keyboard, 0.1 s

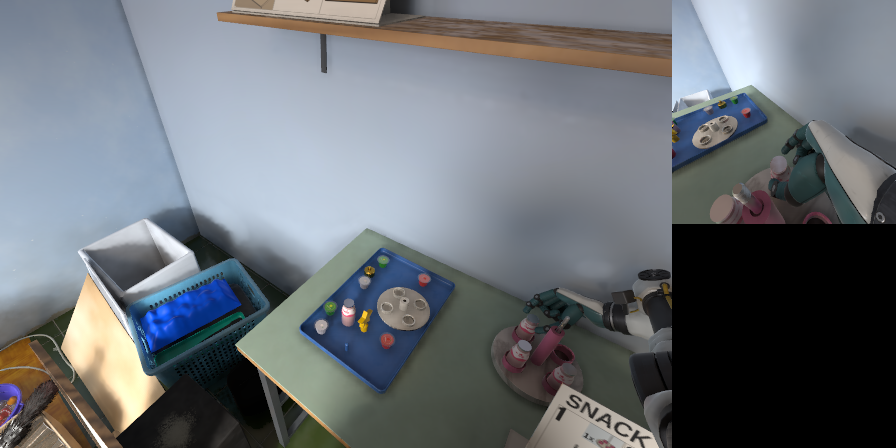R 468 646 457, -68 74 -1, 0 2 100, 25, tips 15 19 124, 15 74 125, 6 44 72, -10 40 64, -22 40 57. Base. Head -14 37. Camera 740, 0 62 79, 100 0 0

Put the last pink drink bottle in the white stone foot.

> d1 r1 x1
